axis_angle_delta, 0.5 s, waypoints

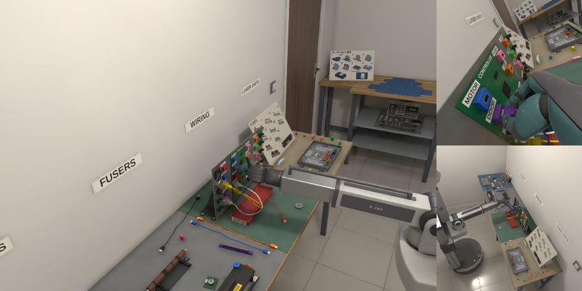R 864 -169 1071, 88 -24 -41, -33 -93 -15, 0, tips 11 39 120, 16 64 122, 7 33 70, -8 29 64, -17 31 57. Base. Camera 411 1176 1964, 34 -81 -47, -94 -35 -6

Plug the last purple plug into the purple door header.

position: 0.6 0.0 -0.1; rotation: 0.28 0.25 -0.93 1.6; thumb: 0.7 1.8 -0.7; index: 0.3 -2.3 -0.7; middle: 0.0 0.0 0.1; ring: -0.1 0.1 0.0; little: 0.1 0.0 0.1
